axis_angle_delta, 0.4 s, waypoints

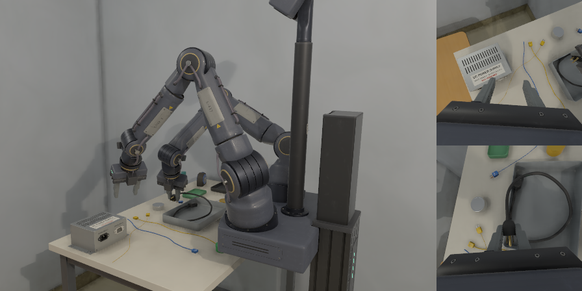R 489 -58 99, 22 -42 -88, -97 -20 -15, 24. L 515 193 185, 41 -26 -87, -53 -85 0, 56. Base. Camera -366 1156 612, 47 -86 -20, -88 -48 1

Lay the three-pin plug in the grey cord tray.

right position: -0.8 0.7 -2.9; rotation: -0.07 0.26 0.96 13.6; gripper: 0.0
left position: 0.6 2.7 0.7; rotation: -0.06 0.31 0.95 0.2
base: 0.0 0.0 0.0
